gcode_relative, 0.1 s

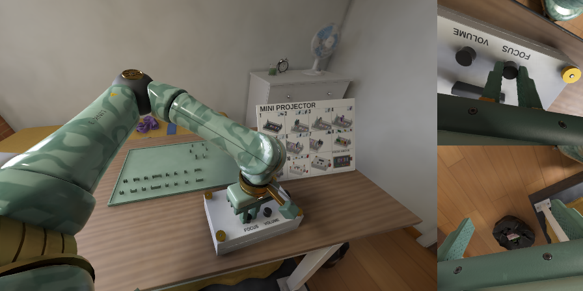R 401 -442 981, 0 0 -100, -56 83 0, 110. L 420 124 889, 0 0 -100, -86 51 0, 20. Base. Head 36 35. Camera 184 51 1283, 66 47 -58, 58 -81 0

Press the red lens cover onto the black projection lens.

T2 G91 G1 X0.0 Y0.0 Z0.0 A0.0 B0.0 C0.0 S30.5
